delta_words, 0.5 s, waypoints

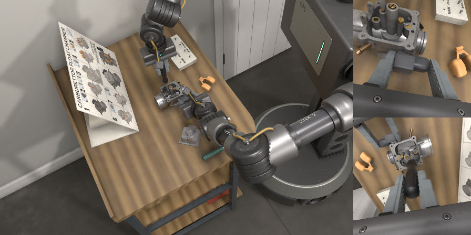R -170 996 763, 0 100 0, -93 0 -37, 19. L -99 1156 740, -38 57 73, 89 0 46, 50. Base. Camera 1989, -10 86 49, 99 12 0

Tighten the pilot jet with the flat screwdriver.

R right 2 down 2 cw 63 close 19 L down 2 tipaway 0 close 10 B500500500
